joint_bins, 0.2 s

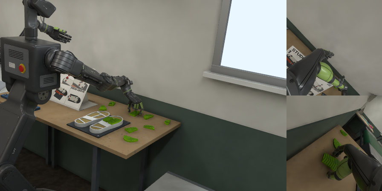R joints 61 6 -50 31 9 -87 101, 637 -263 818, -1 0 -100, 18 -98 0, 63, tips 15 8 124, 23 86 125, 6 85 125, -10 40 67, -21 39 59. L joints 43 52 2 114 74 -78 108, 517 271 1263, 43 -89 -16, -78 -45 43, 96, tips 15 12 123, 21 -106 124, 4 -106 125, -13 -107 122, -28 -104 102. Torso joints 458. Base. Camera -969 -1342 1545, 80 51 -30, 56 -82 9

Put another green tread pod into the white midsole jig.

128 126 128 122 127 133 129 168 128 128 128 128 128 128 128 128 128 128 128 128 128 128 128 128 128 128 128 128 128 128 255 128 128 128 128 128 128 128 128 128 128 128 128 128 128 128 128 128 128 128
